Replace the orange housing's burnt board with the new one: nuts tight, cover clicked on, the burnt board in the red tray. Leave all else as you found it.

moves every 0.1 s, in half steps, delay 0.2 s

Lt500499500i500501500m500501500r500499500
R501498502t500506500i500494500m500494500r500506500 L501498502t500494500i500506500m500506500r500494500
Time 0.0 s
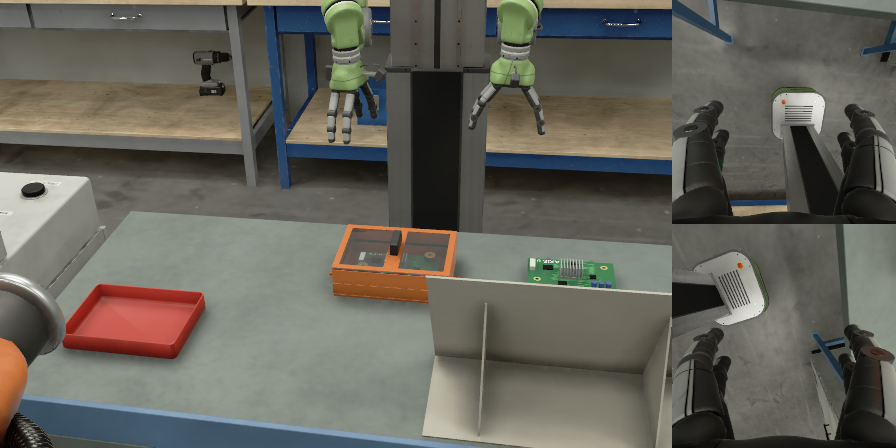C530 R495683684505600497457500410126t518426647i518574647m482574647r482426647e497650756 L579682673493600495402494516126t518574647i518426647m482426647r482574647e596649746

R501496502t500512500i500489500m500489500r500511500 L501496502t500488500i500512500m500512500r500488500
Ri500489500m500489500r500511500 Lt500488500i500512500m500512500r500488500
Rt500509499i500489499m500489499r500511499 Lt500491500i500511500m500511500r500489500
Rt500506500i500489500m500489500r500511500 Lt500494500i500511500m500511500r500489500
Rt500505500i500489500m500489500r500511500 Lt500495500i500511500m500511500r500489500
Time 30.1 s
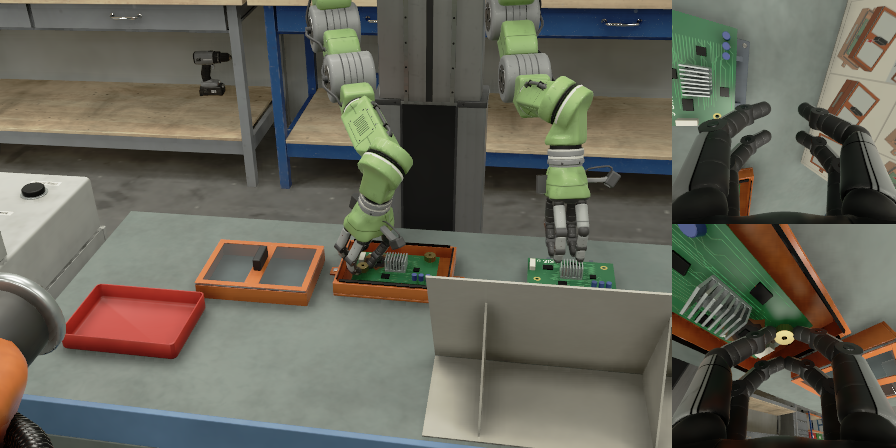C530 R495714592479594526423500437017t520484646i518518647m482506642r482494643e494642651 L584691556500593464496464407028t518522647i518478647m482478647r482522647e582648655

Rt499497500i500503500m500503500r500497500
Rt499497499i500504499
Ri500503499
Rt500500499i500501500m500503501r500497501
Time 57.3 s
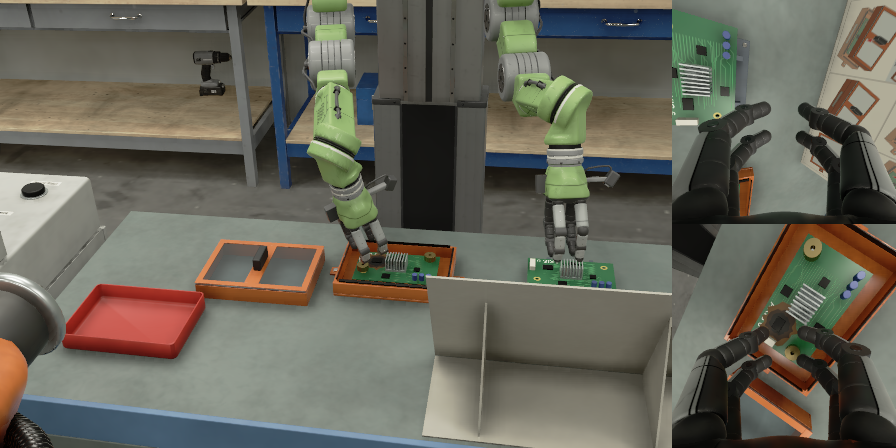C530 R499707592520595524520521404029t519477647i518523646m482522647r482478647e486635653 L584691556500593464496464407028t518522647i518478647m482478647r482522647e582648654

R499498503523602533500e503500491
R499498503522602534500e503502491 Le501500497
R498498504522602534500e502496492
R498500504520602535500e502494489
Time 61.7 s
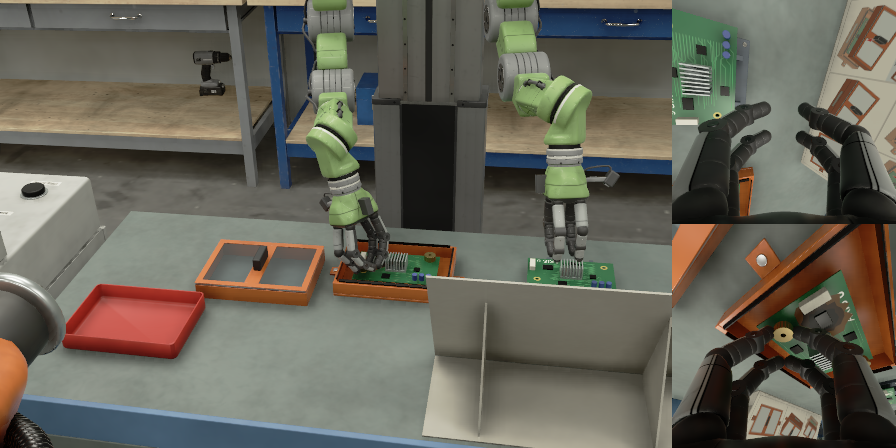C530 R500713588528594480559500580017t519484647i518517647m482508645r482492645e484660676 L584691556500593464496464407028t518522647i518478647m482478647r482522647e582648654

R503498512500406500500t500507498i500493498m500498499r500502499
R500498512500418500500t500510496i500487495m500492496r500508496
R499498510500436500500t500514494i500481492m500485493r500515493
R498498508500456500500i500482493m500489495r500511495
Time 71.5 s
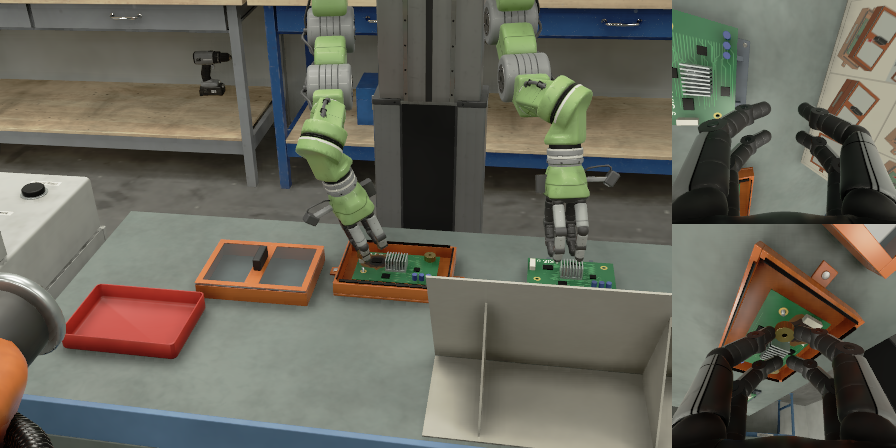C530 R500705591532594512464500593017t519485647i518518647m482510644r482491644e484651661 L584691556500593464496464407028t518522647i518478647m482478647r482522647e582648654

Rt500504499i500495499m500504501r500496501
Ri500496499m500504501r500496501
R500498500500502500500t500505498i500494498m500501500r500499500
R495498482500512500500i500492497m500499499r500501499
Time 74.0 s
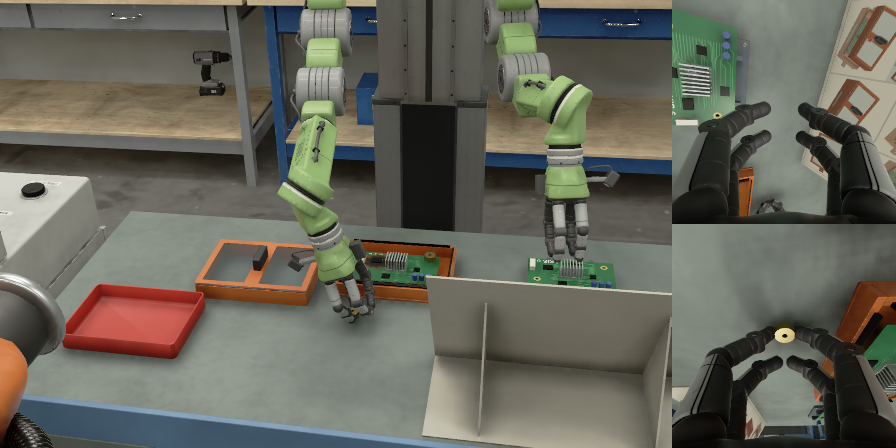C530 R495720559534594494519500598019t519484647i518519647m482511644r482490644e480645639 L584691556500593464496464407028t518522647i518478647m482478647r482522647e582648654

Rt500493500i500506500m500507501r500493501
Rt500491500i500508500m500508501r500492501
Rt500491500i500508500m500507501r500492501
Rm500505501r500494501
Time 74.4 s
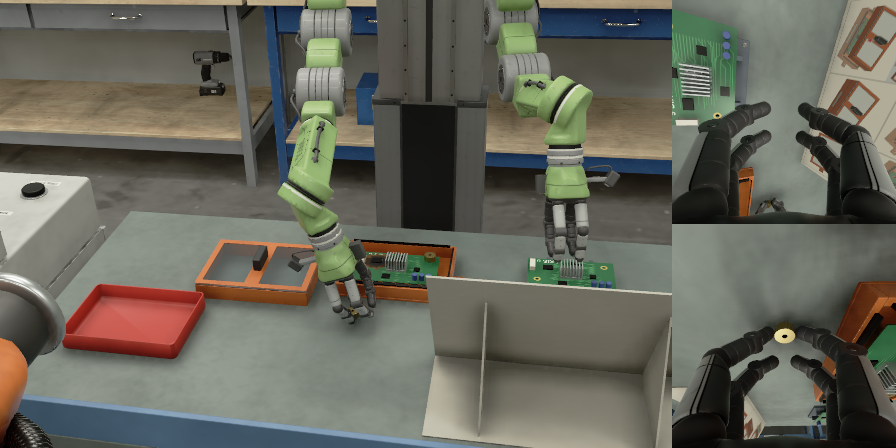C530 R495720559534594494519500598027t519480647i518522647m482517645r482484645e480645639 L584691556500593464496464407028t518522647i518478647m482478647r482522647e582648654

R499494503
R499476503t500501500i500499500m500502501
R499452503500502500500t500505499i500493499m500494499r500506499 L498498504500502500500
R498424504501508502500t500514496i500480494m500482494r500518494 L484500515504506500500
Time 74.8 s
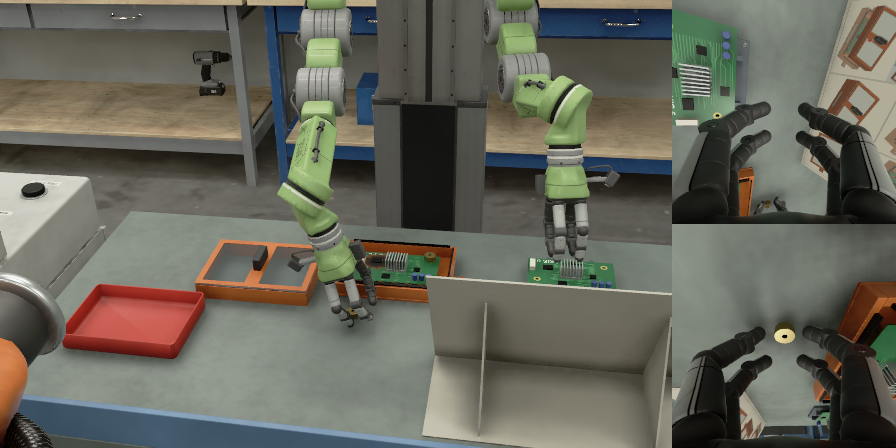C530 R494718559534594494519500598040t519473647i518528647m482523646r482477646e480645639 L584691556500593464496464407028t518522647i518478647m482478647r482522647e582648654

R493408507504520500500t500497500i500502500m500506500r500494500 L466504529511514498500
R480422513512548500500t500488501i500513501m500517501r500483501 L445506545518524498500
R467452519520574501500t500483502i500519503m500523503r500477503 L429508555522530500500
R462476522522588500500i500512501 L420510561525534503500
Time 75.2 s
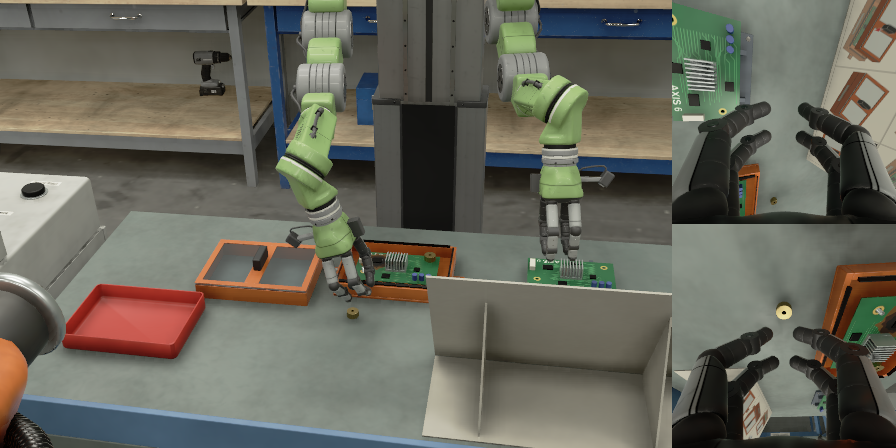C530 R493702560532594491536497593034t519474646i518524646m482522645r482478645e480642643 L577692561498596471486471405028t518522647i518478647m482478647r482522647e581647656

R461488520521590499500 L418512562525536503500
R461494520518590498500 L417512563525538505500
R462494522515592497500 L417514563526538507500
R462492522514592496500 L420512564525538510500
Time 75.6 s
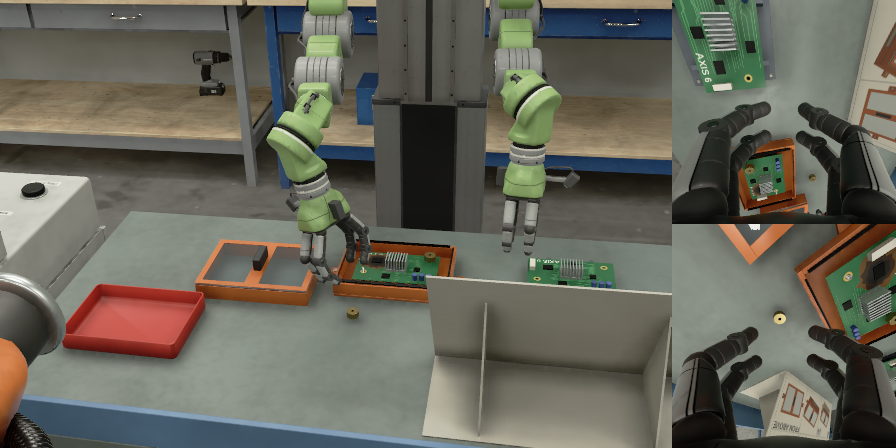C530 R484698564525596486585485551055t519464646i518535647m482536646r482464646e479642650 L560695575491599489463487408028t518522647i518478647m482478647r482522647e578645657

R464492521513592494500 L418510565524536511500
R464492521510592494500 L418512565523536514500
R462494522509590492500 L418514562521536515500
R462494519506590491500 L420520561521536518500
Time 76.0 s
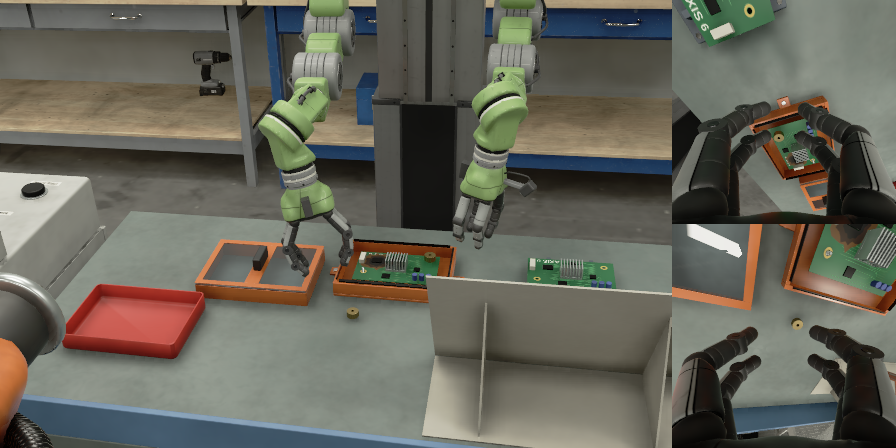C530 R476697568517597481597480485055t519464646i518535647m482536646r482464646e478642657 L542697588484598510440498420028t518522647i518478647m482478647r482522647e575643656

R464494521505592490500 L427528556518532517500
R464494521504592488500 L453536537512520511500
R464492521501592487500 L479538516506508506500
R464492521499592487500 L496526505502502503500
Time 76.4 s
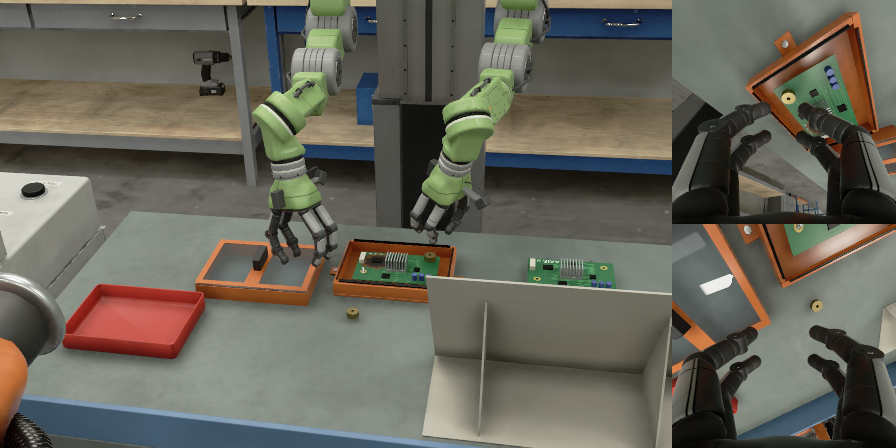C530 R469696572510597476571476433055t519464646i518535647m482536646r482464646e477642663 L529702599479595524425500434028t518522647i518478647m482478647r482522647e572644655

R464492521497592485500
R464494521496592483500
R464494521494592483500
R464494521491590482500
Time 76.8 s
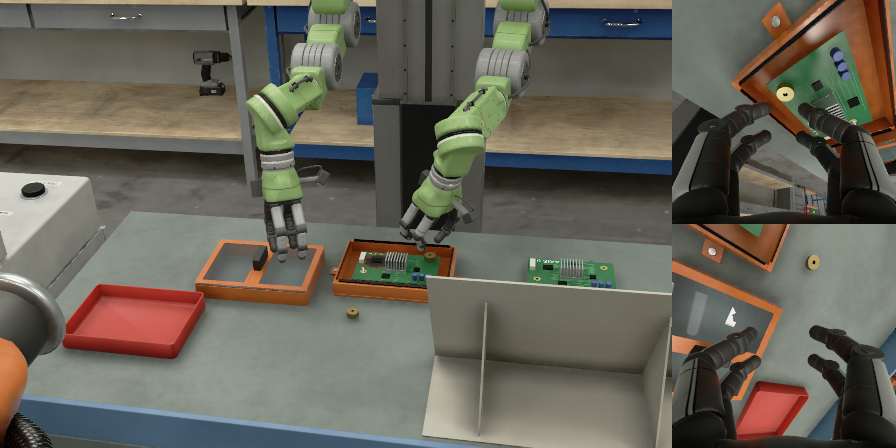C530 R460695575503596471510471405055t519464646i518535647m482536646r482464646e477641669 L527707600478594527423500436028t518522647i518478647m482478647r482522647e571645654

R462492522490590480500e500504526
R464492521489588479500e502506525
R464494521486588478500e501510523
R464494521485588476500e501516523 Le499500498
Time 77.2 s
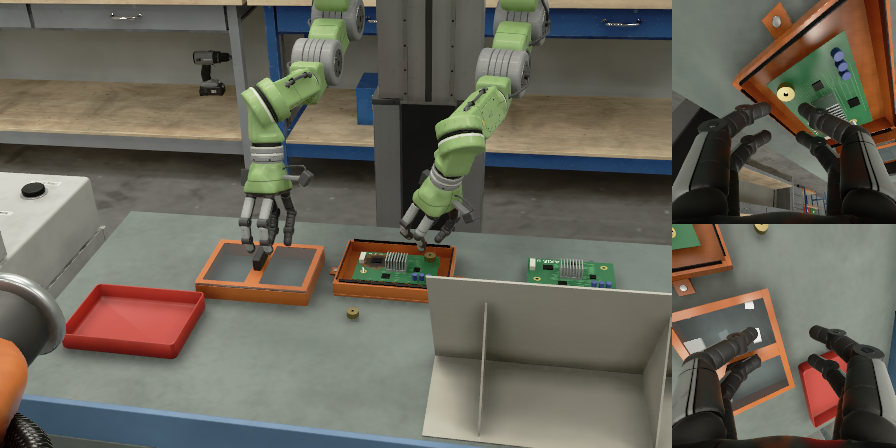C530 R452693579495594465446468422055t519464646i518536647m482536646r482464646e478642675 L527707600478594526424500436028t518522647i518478647m482478647r482522647e571645654

R464492521484588475500
R464492521481586474500
R467494519479582475500
R470496517482570479500
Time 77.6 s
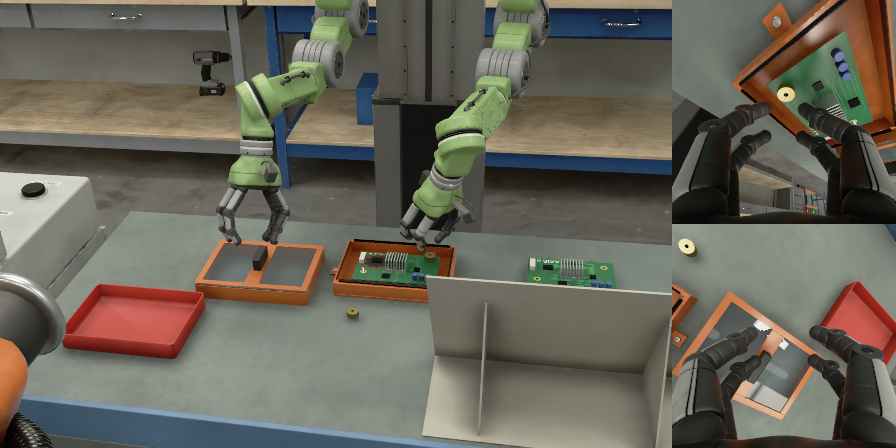C530 R444692583488591461406476475055t519464646i518536647m482536646r482464646e478644681 L527707600478594526424500436028t518522647i518478647m482478647r482522647e571645654

R477494512486552483500
R489498509494528490500 L501500502
hold
hold
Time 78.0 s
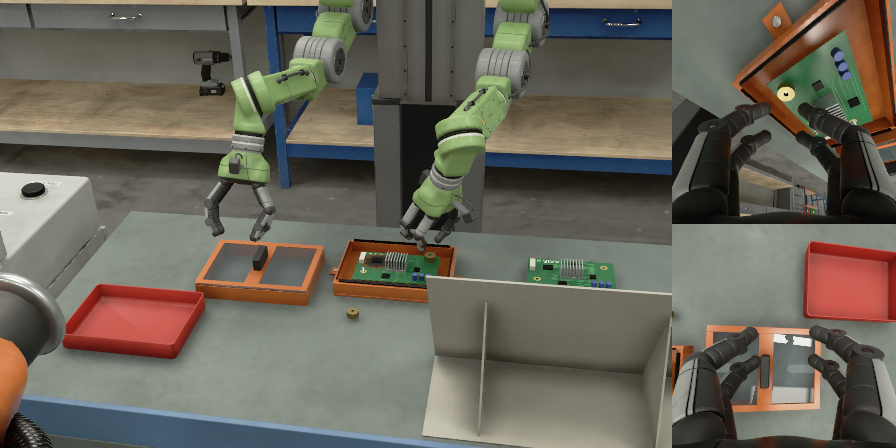C530 R438691586482589457403491521055t519464646i518536647m482536646r482464646e479644684 L527707600478594526424500436028t518522647i518478647m482478647r482522647e571645654

hold
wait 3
R503498501
hold
hold
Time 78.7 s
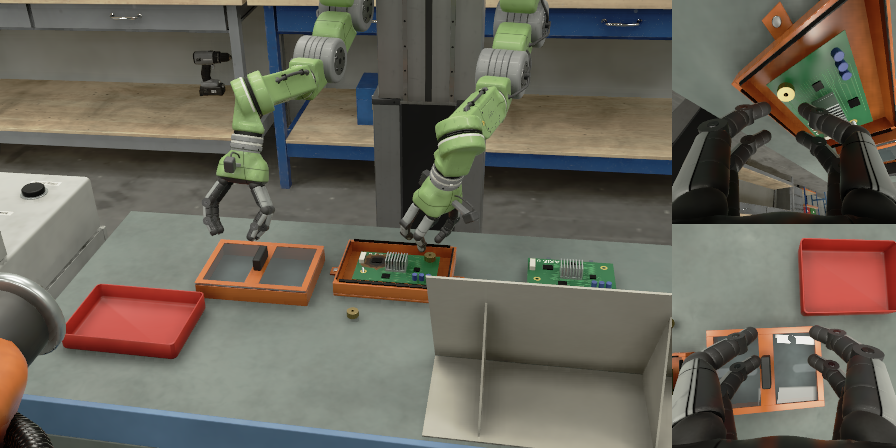C530 R438691586482589457403491522055t519464646i518536647m482536646r482464646e479644684 L527707600478594526424500436028t518522647i518478647m482478647r482522647e571646654

hold
L503514501
L500530500
L500536500
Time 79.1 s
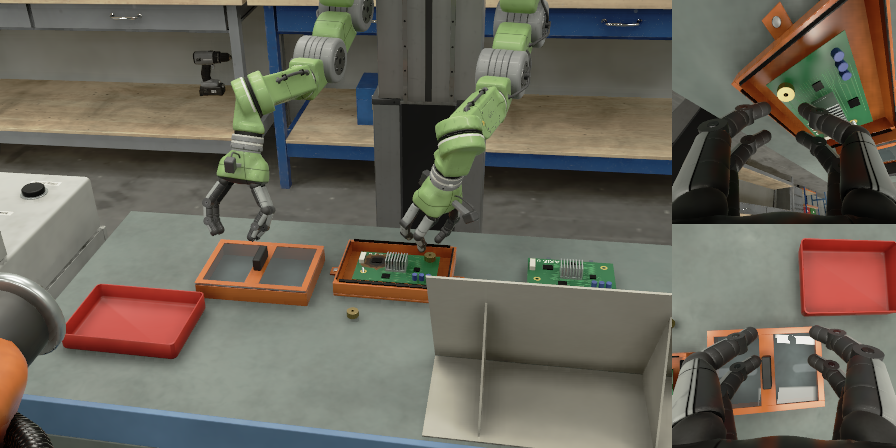C530 R438691586482589457403491522055t519464646i518536647m482536646r482464646e479644684 L527708600478594526423500436028t518522647i518478647m482478647r482522647e571646654

L500530500t500496500i500503500m500503500r500497500
L501516502t500494500i500505500m500505500r500495500
Li500505500m500505500r500495500
L501500502t500495500i500505500m500505500r500495500
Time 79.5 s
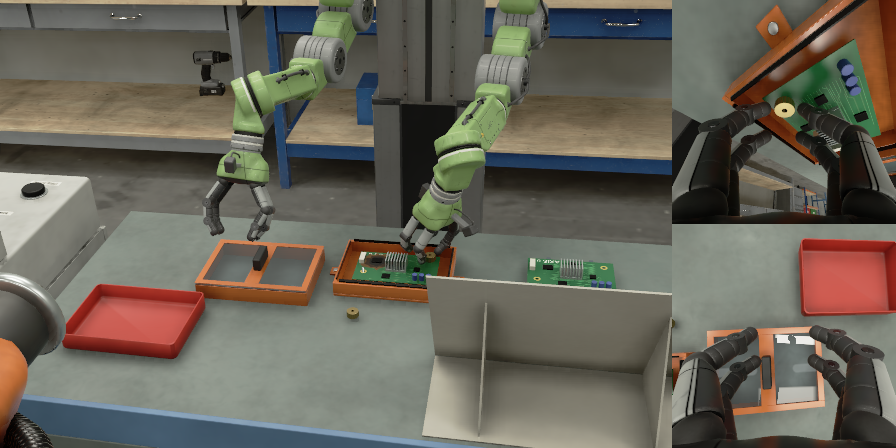C530 R438691586482589457403491522055t519464646i518536647m482536646r482464646e479644684 L527714599478594527423500436023t518519647i518480647m482480647r482520647e571649654

Lt500493497i500508497m500509497r500491497
Lt500484493i500522490m500521490r500479490
Lt500479489i500530484m500527485r500473485
Lt500471483i500540474m500532478r500468478
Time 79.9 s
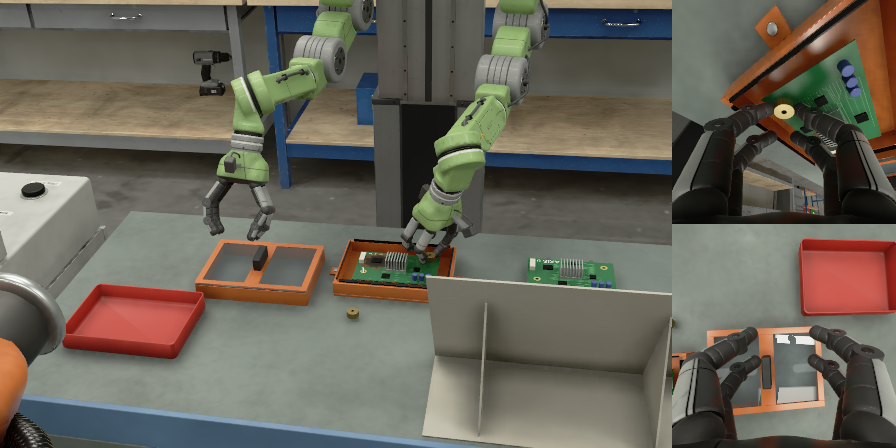C530 R438691586482589457403491522055t519464646i518536647m482536646r482464646e479644684 L527714599478594526423500436016t518516646i518484646m482494642r482506642e571649654

Lt500470483i500540474m500528481r500472481
L502498503t500469482i500542473m500529481r500471481
R502498503 Lt500470483i500541474
L501498502500492500500
L501498502500482500500
L500498500500470500500
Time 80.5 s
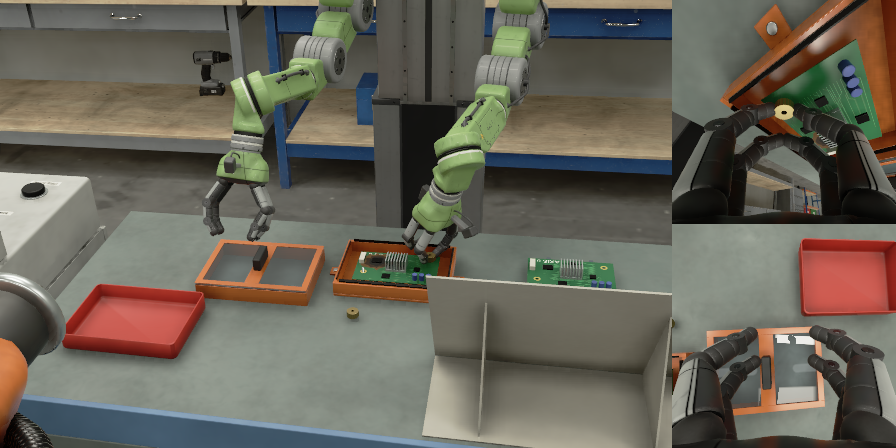C530 R438691586482589457403491522055t519464646i518536647m482536646r482464646e479644684 L527714599478594526424500435014t518515646i518484645m482495641r482505641e571649654

L499498498499458498500
L499498498499446498500
L500498496500440500500
L503498493500434500500
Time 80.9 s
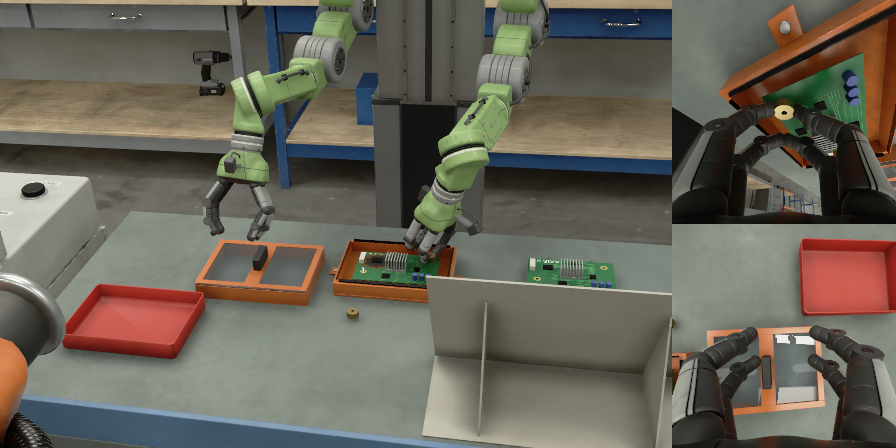C530 R438691586482589457403491522055t519464646i518536647m482536646r482464646e479644684 L526714599472594520441500419014t517515646i518485645m482495641r482505641e573650658

L505498492500436500500
L504498495497458499500
L506498498
hold
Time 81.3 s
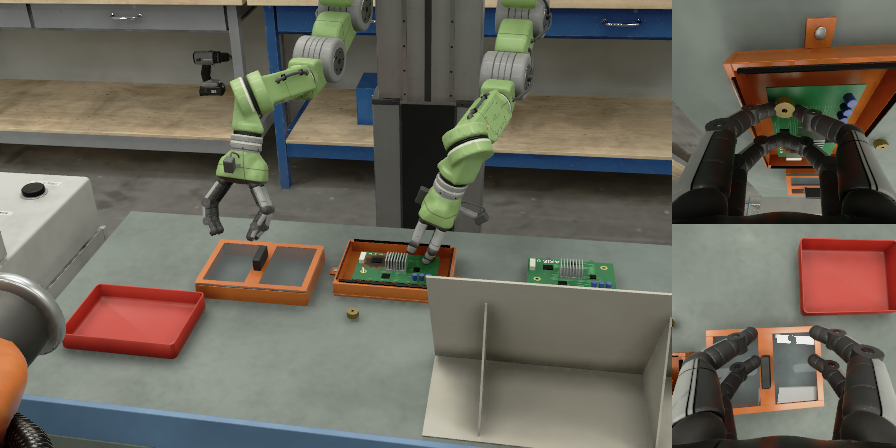C530 R438691586482589457403491522055t519464646i518536647m482536646r482464646e479644684 L525714597466594507481501402014t517515646i518485645m482495641r482505641e576650665

L507498500500500500500
Lt502470483i499540475
Li499540475
L507498500499496498500i498540475
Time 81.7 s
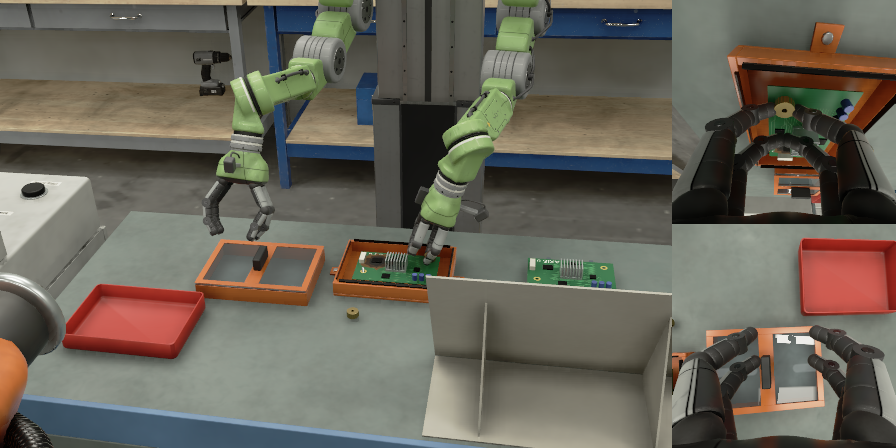C530 R438691586482589457403491522055t519464646i518536647m482536646r482464646e479644684 L525714597466594505484500401014t517515646i518485645m482495641r482505641e576650665

L506498498499480498500i498540475
L507498496500462500500i498540474
L508498497500456500500i498541474
L508498497499460498500i498541474
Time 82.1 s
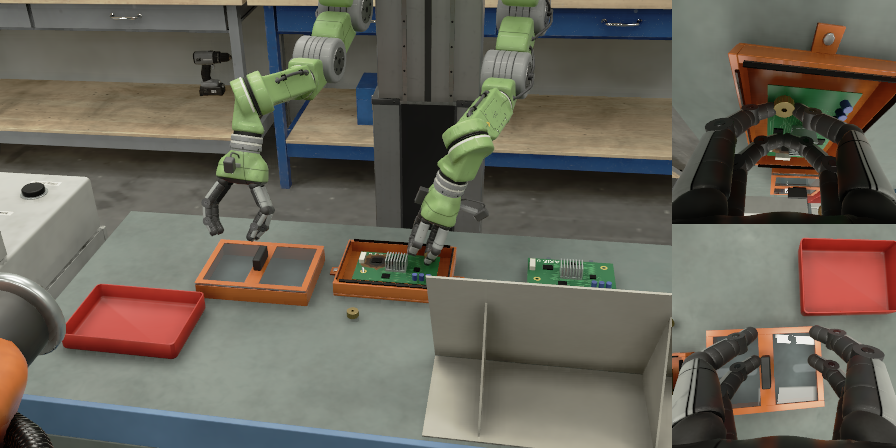C530 R438691586482589457403491522055t519464646i518536647m482536646r482464646e479644684 L525714596465594500499500400014t519514646i518485645m482495641r482505641e577650667

L509498499499476498500i498540474
Li498541474
L508498502502498499500i498541474
Li498541474
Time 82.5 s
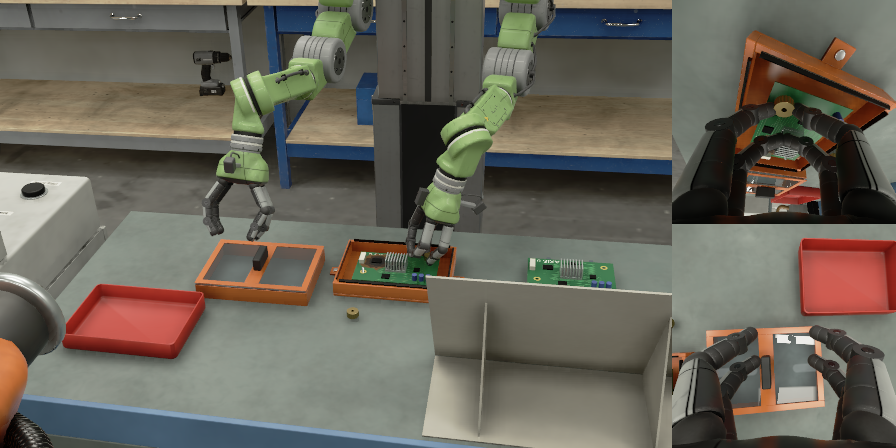C530 R438691586482589457403491522055t519464646i518536647m482536646r482464646e479644684 L525714595466594494517500401014t519514646i518485645m482495641r482505641e578651670

Li498541474
L508498502499498498500i498541474
L508498502499484498500i498541474
L510498501499466498500i498541473
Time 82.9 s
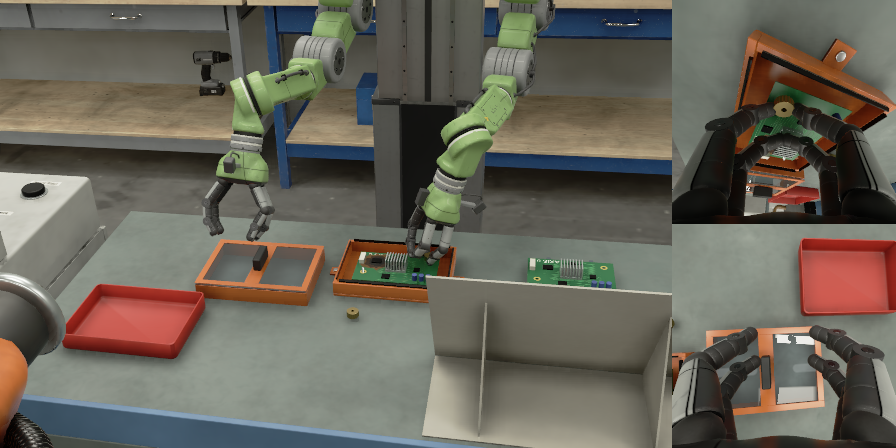C530 R438691586482589457403491522055t519464646i518536647m482536646r482464646e479644684 L525714595466594494518500402014t519514646i518485646m482495641r482505641e578650670

L511500498500448500500i498541474
L513500499502432499500i498541474
L513498499501414497500i499541473
L516500499501400497500t500473485i498538476m500526483r500474483
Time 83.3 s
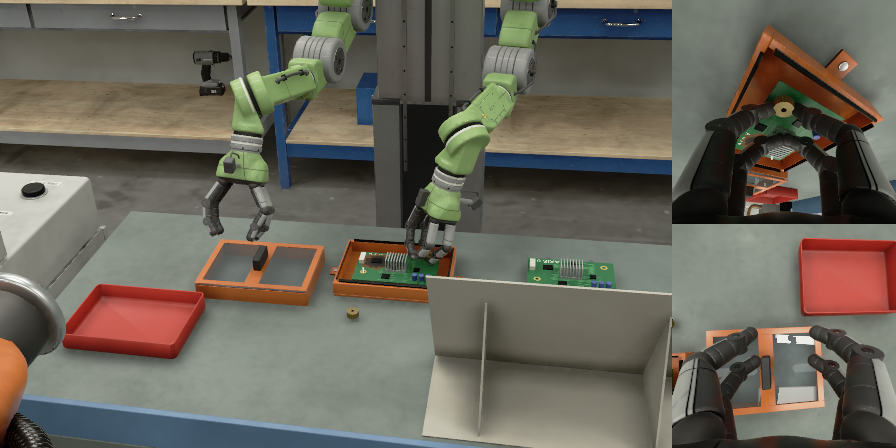C530 R438691586482589457403491522055t519464646i518536647m482536646r482464646e479644684 L525714594469594484545500411014t519514646i518485646m482495641r482505641e579650674

L516498502500394500500t500476488i498534481m500521488r500479488
L517498504500394500500t500479490i498530484m500518490r500482490
L515498505501394497500t501481491i498528486m500516492r500484492
L514500507501394497500t501482492i498526488m500514493r500486493
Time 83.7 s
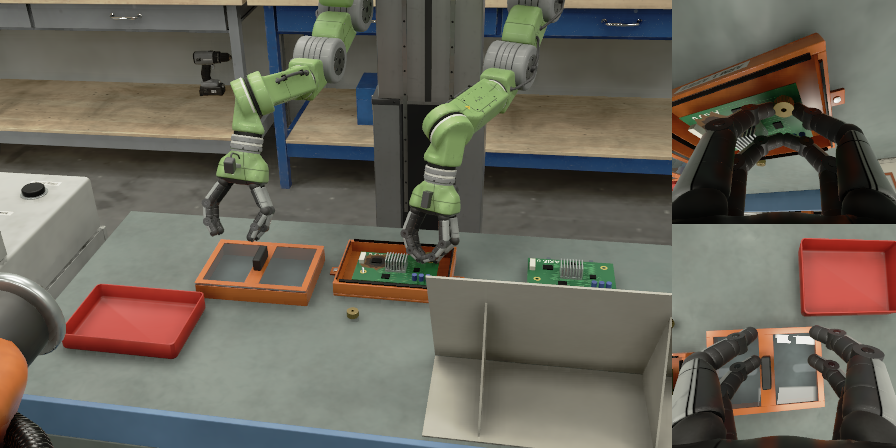C530 R438691586482589457403491522055t519464646i518536647m482536646r482464646e479644684 L528714592487594468593501463014t518515646i518485646m482495642r482505642e580649676

L513500509500394500500t501484493i498524489m500512494r500488494
L511498510500394500500i498523490m500511495r500489495
L508498512502394499500t500485494i498521491m500510496r500491496
L506498513502392499500t500486494i498520491m500509496r500492496
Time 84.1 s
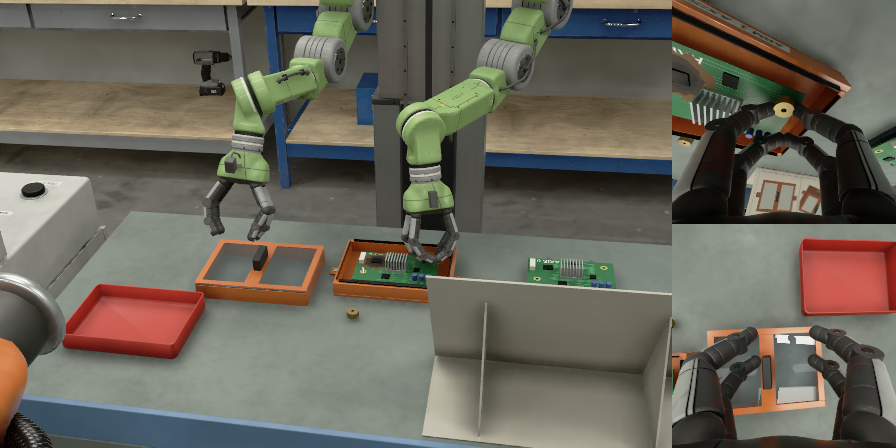C530 R438691586482589457403491522055t519464646i518536647m482536646r482464646e479644684 L531714592512594468593501538015t519515646i518484646m482495642r482505642e573646669

L504498514500394500500t500487495i498519492m500508497
L501498513500394500500i498518493m500507497r500494497
L500498514501394502500t500488495i498517493m500506497
L499498513501394502500t500489496i498515494m500505498r500495498
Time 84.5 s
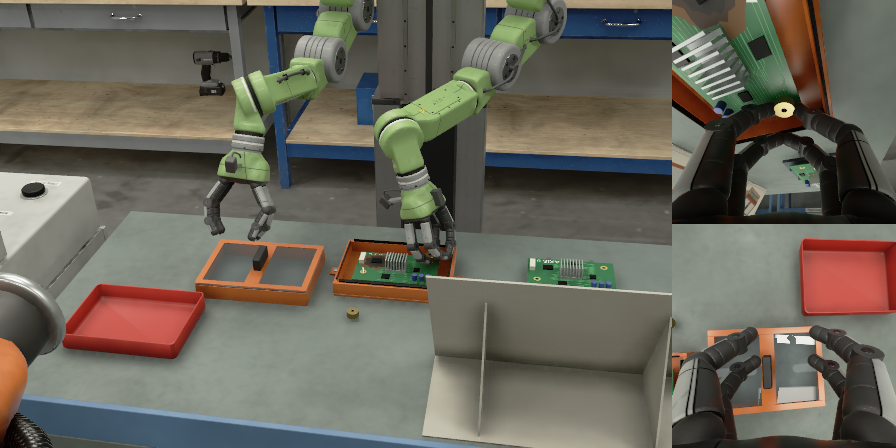C530 R438691586482589457403491522055t519464646i518536647m482536646r482464646e479644684 L534714595533594489531501595015t518516646i518484646m482494643r482506643e564641659

L496498512500394500500i498515494m500504498r500496498
L493498512500392500500i498514495
L491498508501392502500t501489496i498513495m500503499r500497499
L490498506501394502500t501490496i498513495
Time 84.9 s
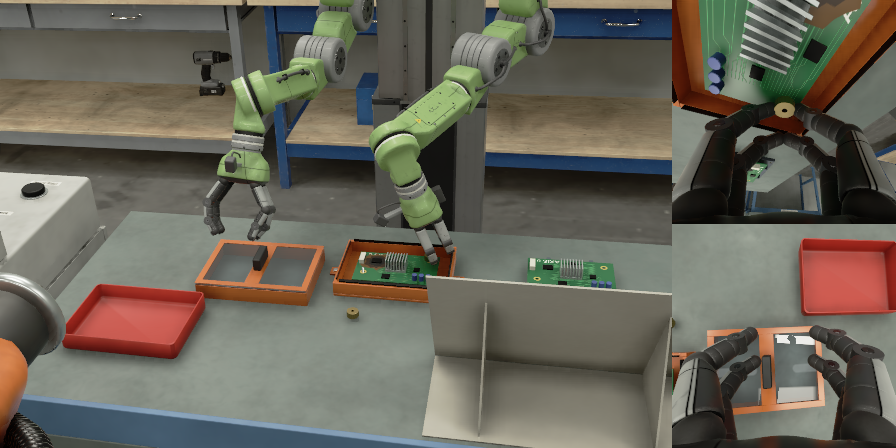C530 R438691586482589457403491522055t519464646i518536647m482536646r482464646e479644684 L534714598531594515456501590016t518516647i518484646m482494643r482506643e559634648

L492496505500404500500i498512495m500502499r500498499
L492498503500418500500t501490496i498512496
L493498500500436500500i498511496m500502499r500498499
L494498499498454501500i498511496
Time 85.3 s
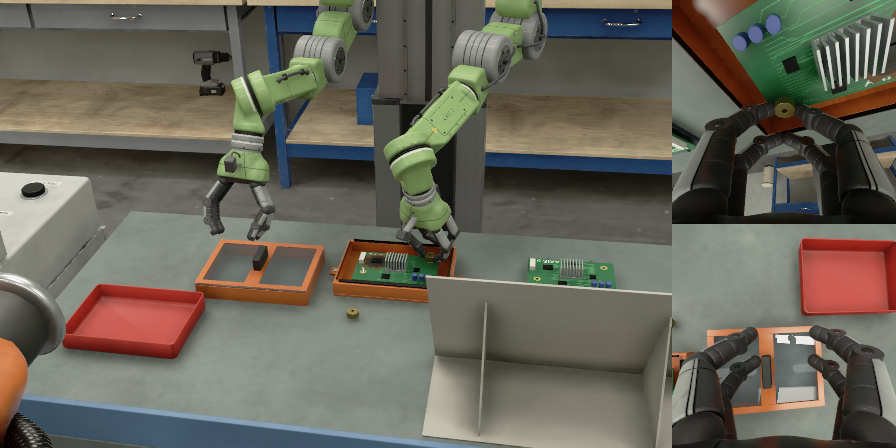C530 R438691586482589457403491522055t519464646i518536647m482536646r482464646e479644684 L531714600515594531409500541016t518516647i518484646m482493643r482507643e561633644

L499498498498474501500i498512496
Li497512495
Li497512495
Li497512496
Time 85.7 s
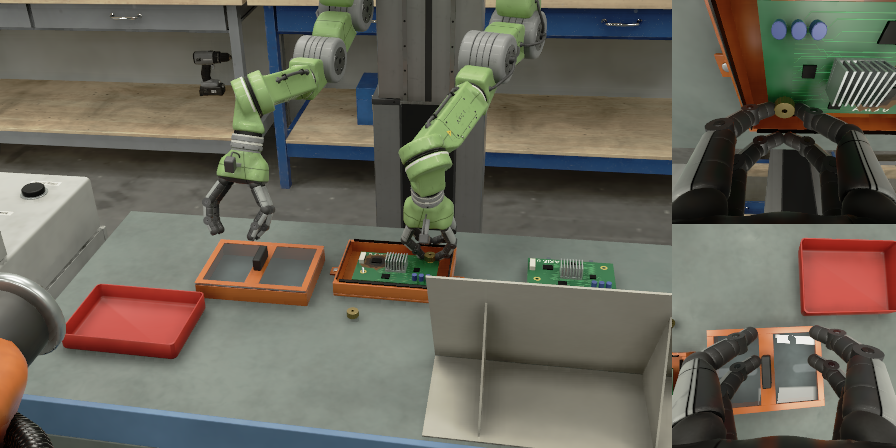C530 R438691586482589457403491522055t519464646i518536647m482536646r482464646e479644684 L530714601507594534402500521016t518517647i518484646m482493643r482507643e562633644

Lt500492497i498509497
L501496497t500497499i499503499m500501500r500499500
L501494497t500501500i500499500m500499500r500501500
L501494497t500501500i500499500m500498500r500502500
L502492499t500502500i500498500m500498500r500502500
L501488502t500502500i500498500m500497500r500503500
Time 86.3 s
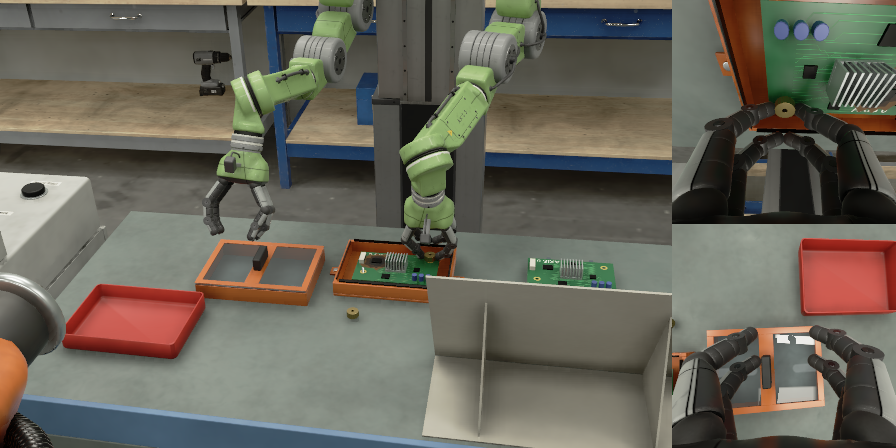C530 R438691586482589457403491522055t519464646i518536647m482536646r482464646e479644684 L530714600507594533402500520019t518518647i518483646m482493643r482508643e562633644

L502484503500502500500t500505499i500495500m500492501r500508501
L500480504500510504500t500504499i500496500m500490502r500510502
L501478502501520509500t500502499m500490502r500510502
L500480500504540517500m500492502r500507502
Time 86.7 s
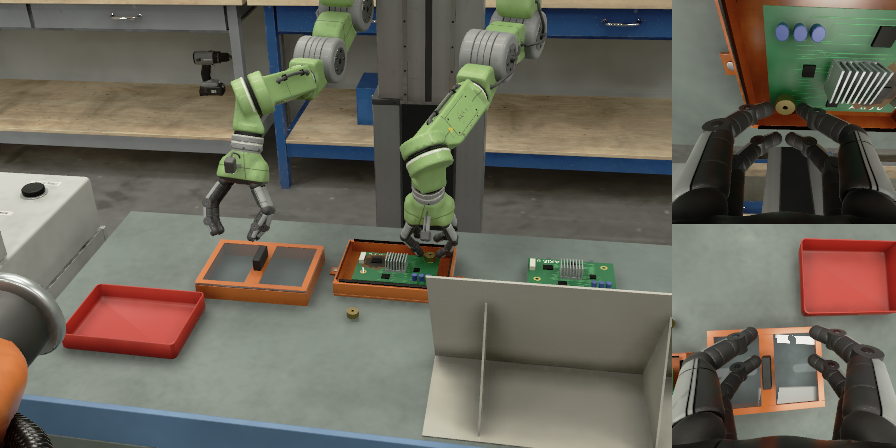C530 R438691586482589457403491522055t519464646i518536647m482536646r482464646e479644684 L531711600507594533402500522026t518522647i518480646m482488644r482512644e563632645

L500484500505562526500r500505501
L500490500503584534500m500497501r500503501
L499494503503598541500
L499498503502606544500
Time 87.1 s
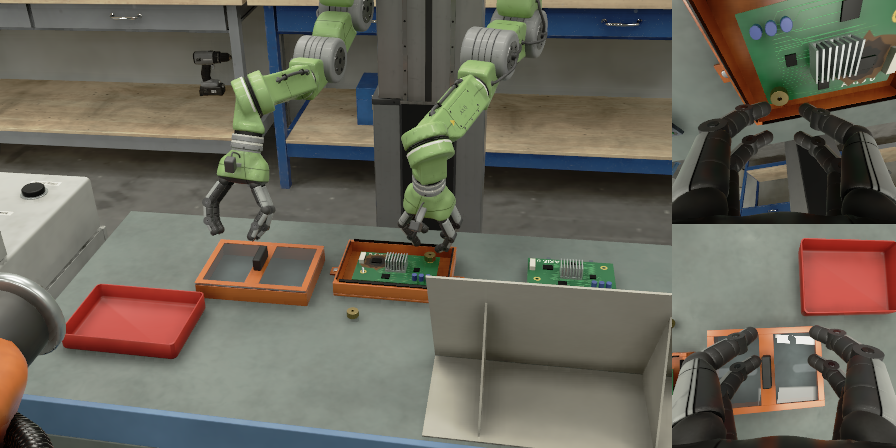C530 R438691586482589457403491522055t519464646i518536647m482536646r482464646e479644684 L530707600505594533417485554029t518523646i518478646m482479646r482521646e564633646

L501500502501608542500
L500500500501608542500
L498498501498608542500
L498498501496608543500
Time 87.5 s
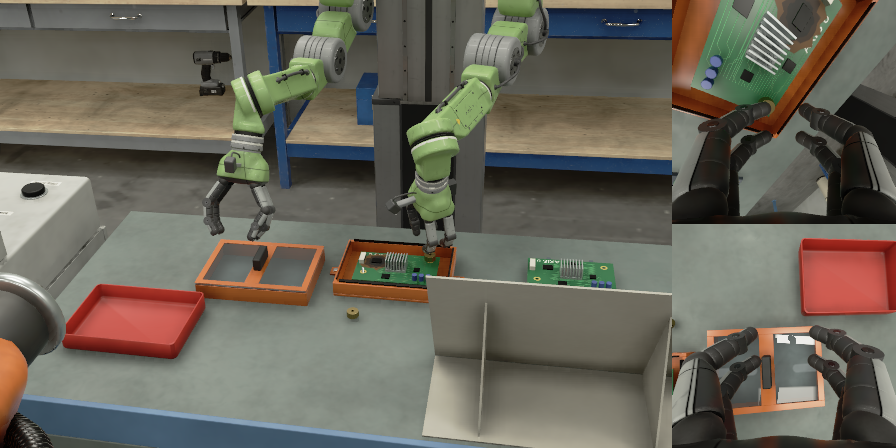C530 R438691586482589457403491522055t519464646i518536647m482536646r482464646e479644684 L530707600501595532486469594029t518523646i518478646m482478646r482522646e565637648

L499500503496608543500
L499500503495610541500
L501500502494610542500
L500498500491608541500
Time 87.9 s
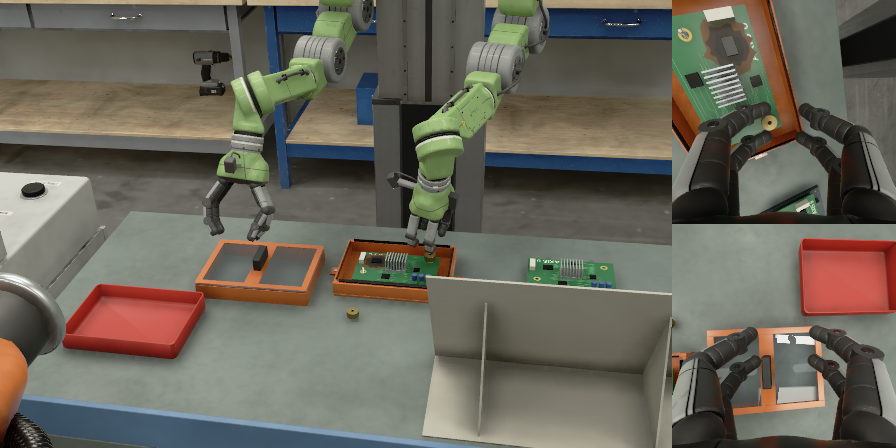C530 R438691586482589457403491522055t519464646i518536647m482536646r482464646e479644684 L529707600496595531573482566029t518523646i518478646m482478646r482522646e567642650

L500498500490608540500
L498500501490610540500
L498500501488608541500
L498498501485608540500
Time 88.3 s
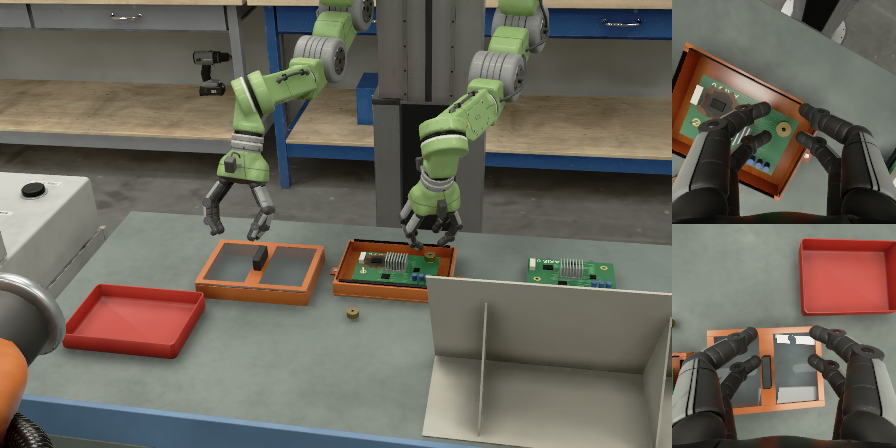C530 R438691586482589457403491522055t519464646i518536647m482536646r482464646e479644684 L529707600492595529600508503029t518523646i518478646m482478646r482522646e568647651

L499498503484608539500
L499500503484610539500
L501500502483610540500
L500500500482608538500
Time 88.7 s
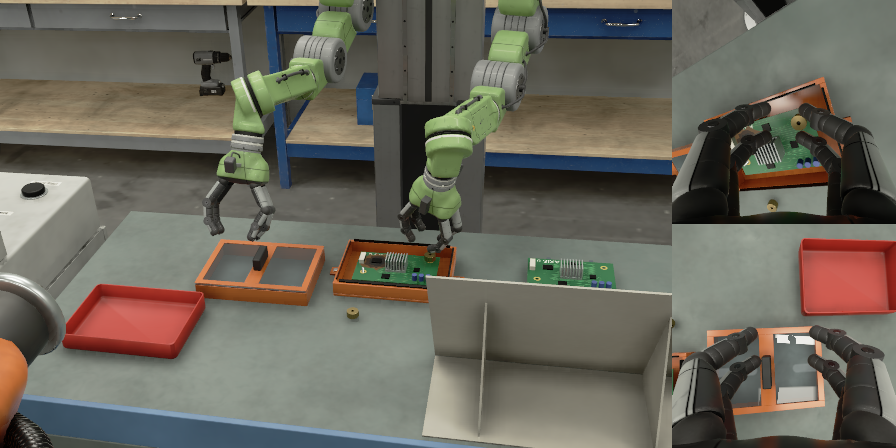C530 R438691586482589457403491522055t519464646i518536647m482536646r482464646e479644684 L528707600487595528566530431029t518523646i518478646m482478646r482522646e569653652

L500498500479608537500
L498500501477608538500
L499502503479606537500
L499506503480592532500
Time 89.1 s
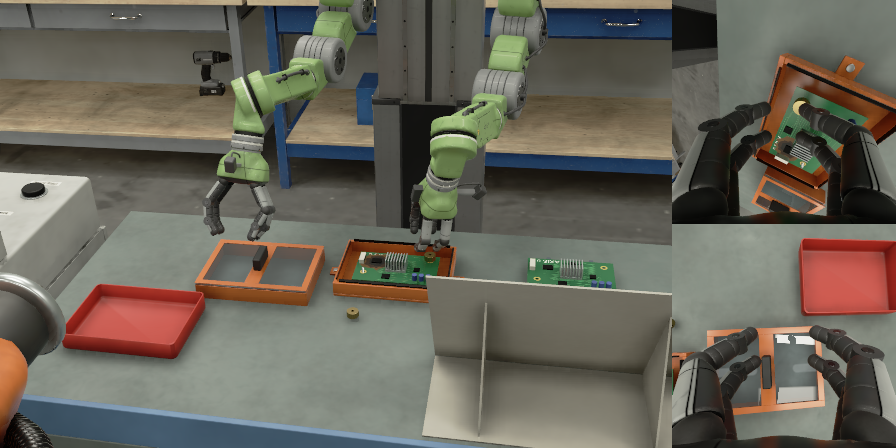C530 R438691586482589457403491522055t519464646i518536647m482536646r482464646e479644684 L528707599482595527487525404029t518523646i518478646m482478646r482522646e570658653

L499510503481574526500
L500516500487552518500
L500518500492530510500
L501518502496514505500
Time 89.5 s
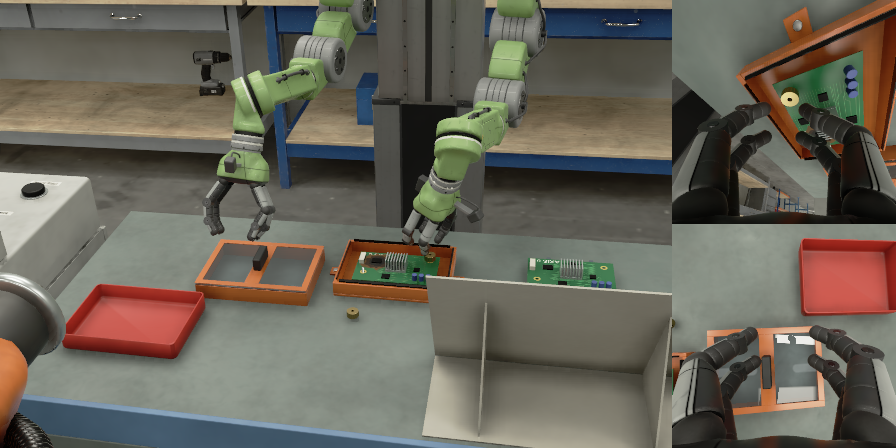C530 R438691586482589457403491522055t519464646i518536647m482536646r482464646e479644684 L527709599478594526427503431029t518523646i518478646m482478646r482522646e571662653

L501516502t500498500i500503500m500502500r500498500
L501514502t500496500i500505500m500504500r500496500
L502508503
L501502502t500496500i500505500m500504500r500496500
